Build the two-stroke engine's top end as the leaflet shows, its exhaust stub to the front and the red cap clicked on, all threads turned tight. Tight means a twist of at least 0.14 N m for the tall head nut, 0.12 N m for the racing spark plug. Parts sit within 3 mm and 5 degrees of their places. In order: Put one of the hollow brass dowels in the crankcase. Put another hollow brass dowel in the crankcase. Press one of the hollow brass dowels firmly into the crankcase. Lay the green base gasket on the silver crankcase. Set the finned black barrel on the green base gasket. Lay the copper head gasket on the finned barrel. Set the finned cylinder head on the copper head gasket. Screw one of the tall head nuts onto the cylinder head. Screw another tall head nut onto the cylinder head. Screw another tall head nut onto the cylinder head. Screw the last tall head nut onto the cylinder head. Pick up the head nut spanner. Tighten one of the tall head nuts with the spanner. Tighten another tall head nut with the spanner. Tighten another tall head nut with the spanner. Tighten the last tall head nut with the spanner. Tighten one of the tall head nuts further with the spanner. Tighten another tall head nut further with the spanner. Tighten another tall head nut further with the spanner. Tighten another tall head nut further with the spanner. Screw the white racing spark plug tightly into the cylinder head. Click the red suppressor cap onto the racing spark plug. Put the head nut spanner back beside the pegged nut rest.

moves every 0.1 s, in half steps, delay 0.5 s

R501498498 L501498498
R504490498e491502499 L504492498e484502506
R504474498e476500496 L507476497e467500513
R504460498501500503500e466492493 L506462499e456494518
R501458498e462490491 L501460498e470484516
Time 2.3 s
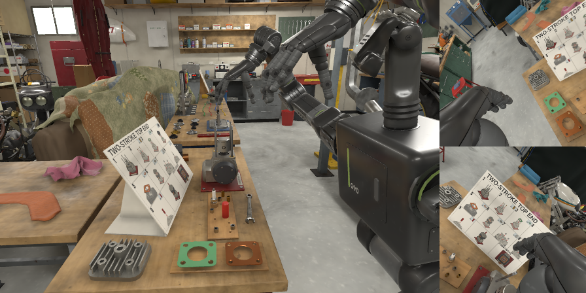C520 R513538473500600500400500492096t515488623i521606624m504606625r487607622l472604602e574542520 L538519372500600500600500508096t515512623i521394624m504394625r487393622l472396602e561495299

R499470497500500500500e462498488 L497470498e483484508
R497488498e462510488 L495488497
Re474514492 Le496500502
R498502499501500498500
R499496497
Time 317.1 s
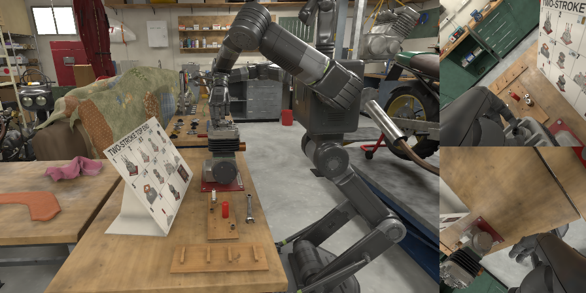C520 R495560582525500403498600500066t515506624i524587625m506588626r490540566l479539559e562522637 L495562488499600501506499600005t515467624i516439625m506456573r490459566l479461559e522483446

L503498499500624500500t501488497i501509496m500500497r500500497l500500498e522484425
L503498499502626501500t501484496i502514494l501500497
L503498499501626503500i503516494m500500497r500500497e529504394
L504498498501626503500m500500497r500500497l501499497
L504498498499626502500i503515494m500500497e536532380
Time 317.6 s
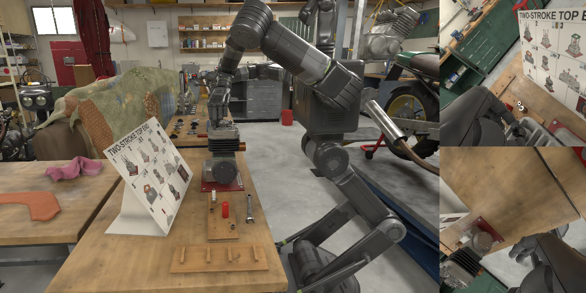C520 R495560582525500403498600500066t515506624i524587625m506588626r490540566l479539559e562522637 L495562488500600500541500591006t515470625i516443627m506457575r490459566l479461560e523482443

L504498498500622500500t502488496m500500497r500500497l500500498
L504498498500616500500m500500497r500500497l500500498e541534405
L504498498500604500500
L504496498500592500500m500500497r500499497l500499498e527522450
L504498498503582499500
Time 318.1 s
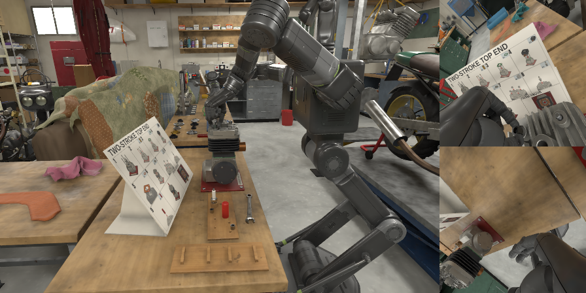C520 R495560582525500403498600500066t515506624i524587625m506588626r490540566l479539559e562522637 L495562488500600500599500512001t515465624i516442626m506457570r490459562l479460556e529482421

L504496498503578499500e498564460
L502496497503578499500t503490497m500499498r499499499l500499499e483592464
L502496497501578498500e473608476
L502498497501584498500e467602495
L505498496499594497500
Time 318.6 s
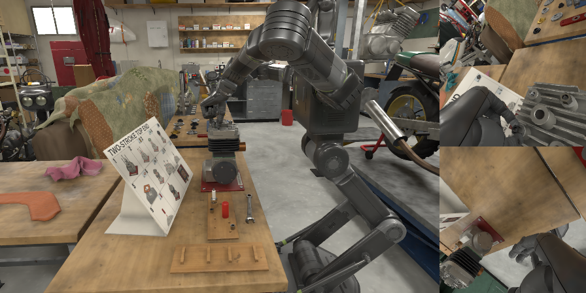C520 R495560582525500403498600500066t515506624i524587625m506588626r490540566l479539559e563522637 L495562488499600499573500432001t514464624i517441626m506456566r491459558l479459553e537490400

L505496496499606497500
L505498496499616497500
L505498496499624497500
L505496496499626497500e437522595
L505496496498628499500
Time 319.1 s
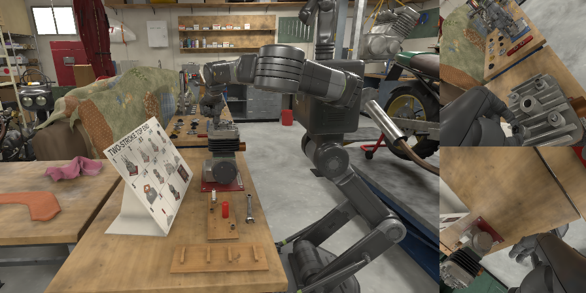C520 R495560582525500403498600500066t515506624i524587625m506588626r490540566l479539559e563522637 L495562488498600500517501401002t515465624i517442626m506455563r490458557l478458552e533509394

L502496497500626500500t503492498i501515495r500499499l500500499e451498607
L502496497500626500500t504490497i502516494e461484607
L502496497499626502500t503494498i501512496m500499499e473450603
Re497498501 L502498497499626502500t502496499i501509497m500499500e486424595
L502496497499626502500t502496499m500500501r500500501l501500501e499410587
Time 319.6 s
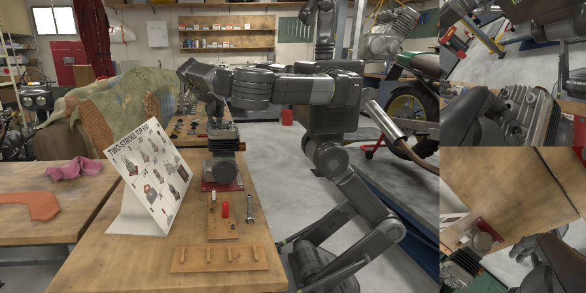C520 R495560582525500403498600500066t515506624i524587625m506588626r490540566l479539559e563522637 L495562488499600501428500430001t514465624i517442626m506455563r490458557l478458552e520520408

L502496497497616501500m500501502e503434570
L502496497497576501500r500501502
L501496496500534500500
L501498496t500494498l500501501
Li501507498
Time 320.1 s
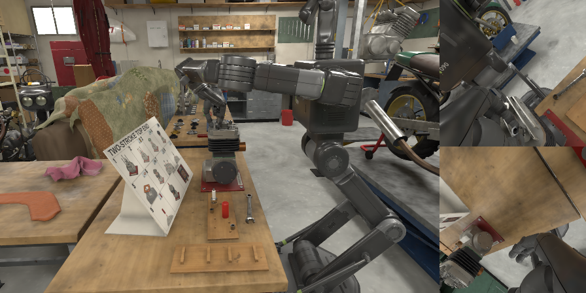C520 R495560582525500403498600500066t515506624i524587625m506588626r490540566l479539559e563522637 L495562488499600501403499525003t516466624i516442626m506455563r490457556l478458551e512513432

Lt500493498i501508497
Lt500497499i500504499
Lt501500500i500499500l500499499
Lt501501500
Lt501502500i500498500
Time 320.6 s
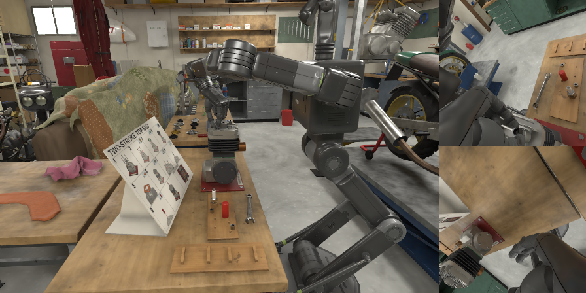C520 R495559582525500403498600500066t515506624i524587625m506588626r490540566l479539559e562522637 L495562488500600501424499565003t516467624i516443626m506456564r490458558l478459552e513505440

Lt500503500i500498500
Lt500504500i500497500
Lt499502500i499496500m500500501r500500501l500500501
Lt499500500m500499503r500502503l501502503
Lm500499504r500503504l500501503
Lm500499504r500502504l501502505
Lm500502505r500500502
Lm500502504r500500502l501501504
